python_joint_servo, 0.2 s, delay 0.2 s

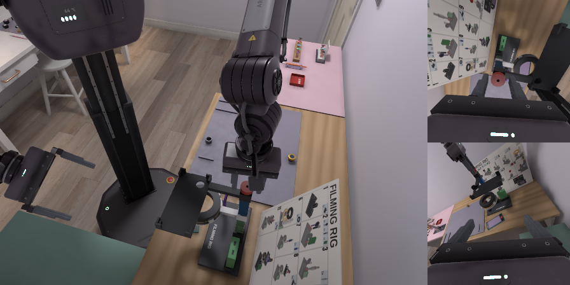R joints 96 89 -148 129 6 6 -102, 381 -165 291, 50 71 -50, 60 -70 -39, 110. L joints 104 24 -125 79 -64 16 -73, 564 168 301, 2 2 -100, -63 -78 -3, 45. Torso joints 936. Base. Camera 807 -78 833, -56 35 -75, 50 86 3
right.servo_j([1.679, 1.546, -2.577, 2.246, 0.098, 0.102, -1.776])
right.gripper.move(0.110)
left.servo_j([1.822, 0.417, -2.173, 1.387, -1.123, 0.287, -1.278])
left.gripper.move(0.045)
torso.move(0.936)
base.move(0.000, 0.000, 0.000)

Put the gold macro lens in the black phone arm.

right.servo_j([1.679, 1.548, -2.577, 2.249, 0.097, 0.101, -1.778])
left.servo_j([1.905, 0.455, -2.146, 1.449, -1.196, 0.309, -1.255])
